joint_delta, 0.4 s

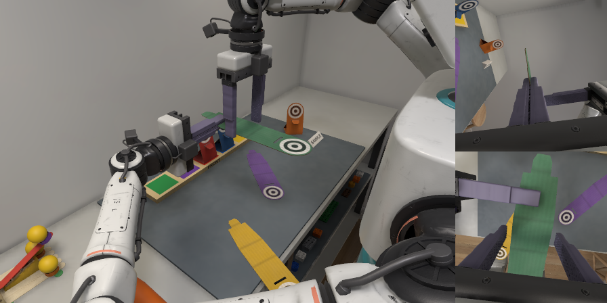R joints 125 14 -105 82 -56 90 63, 454 -39 1110, 0 0 -100, 0 -100 0, 86. L joints 65 38 -69 85 -23 47 4, 519 -31 1100, 0 -100 0, -1 0 100, 0. Torso joints 363. Base. Camera 102 443 1412, 54 -65 -53, -77 -64 -1

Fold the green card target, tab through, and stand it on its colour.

R513493511471511527489460 L499500501499498501496500 B500500500
